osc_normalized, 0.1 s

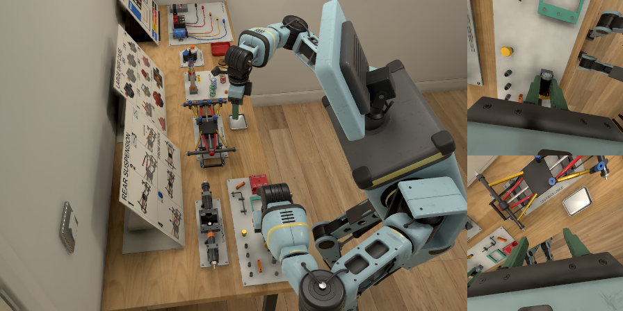R 449 -332 175, 1 0 -100, -33 -95 0, 70. L 404 114 30, 0 0 -100, -100 -1 0, 19. Base. Camera 604 795 1147, -8 -68 -73, -99 12 0

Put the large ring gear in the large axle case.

[0.000, 0.000, 0.000, 0.000, 0.000, 0.000, -0.27, 0.000, 0.000, 0.016, 0.000, 0.000, 0.000, 0.83, 0.000, 0.000, 0.000]
